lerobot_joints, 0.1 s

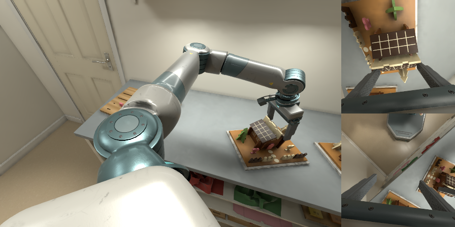R joints 104 17 -84 90 -76 100 -106, 601 -25 300, 0 0 -100, 0 100 0, 128. L joints 91 51 -95 100 -102 68 -144, 701 301 113, 33 -9 -94, 27 96 0, 110. Torso joints 753. Base. Head 69 43. Camera 87 79 604, 26 68 -68, 93 -36 0
{"right_j1.pos": 104.2, "right_j2.pos": 17.2, "right_j3.pos": -84.0, "right_j4.pos": 89.7, "right_j5.pos": -76.5, "right_j6.pos": 100.1, "right_j7.pos": -105.6, "right_grip.pos": 100, "left_j1.pos": 90.6, "left_j2.pos": 51.1, "left_j3.pos": -95.4, "left_j4.pos": 99.6, "left_j5.pos": -102.1, "left_j6.pos": 68.5, "left_j7.pos": -144.5, "left_grip.pos": 86, "t1.pos": 753.5, "forward.pos": 0.0, "left.pos": 0.0, "turn_left.pos": 0.0, "pan.pos": 69.0, "tilt.pos": 43.0}

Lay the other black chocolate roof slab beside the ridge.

{"right_j1.pos": 104.2, "right_j2.pos": 17.2, "right_j3.pos": -84.0, "right_j4.pos": 89.7, "right_j5.pos": -76.5, "right_j6.pos": 100.1, "right_j7.pos": -105.6, "right_grip.pos": 100, "left_j1.pos": 90.1, "left_j2.pos": 51.0, "left_j3.pos": -95.5, "left_j4.pos": 99.6, "left_j5.pos": -102.6, "left_j6.pos": 68.1, "left_j7.pos": -144.2, "left_grip.pos": 82, "t1.pos": 753.5, "forward.pos": 0.1, "left.pos": -0.1, "turn_left.pos": 0.0, "pan.pos": 69.0, "tilt.pos": 43.0}
